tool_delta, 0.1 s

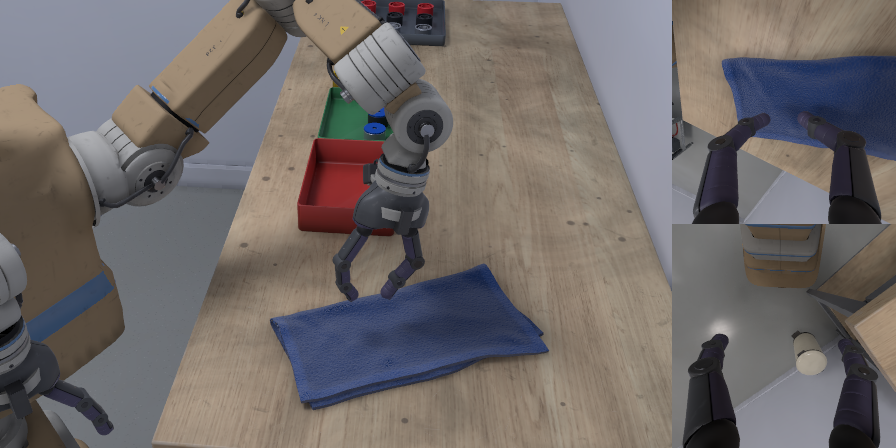R -301 636 487, 0 100 0, 78 0 63, 126, tips 0 -74 146, 0 74 147. L 43 625 736, -20 97 -11, 91 23 33, 32, tips 0 24 146, 0 -24 146. Camera 1603, 0 58 81, 100 0 0

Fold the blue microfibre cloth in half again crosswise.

R500500500500500500500 L478540491494493508500t500500500i500500500
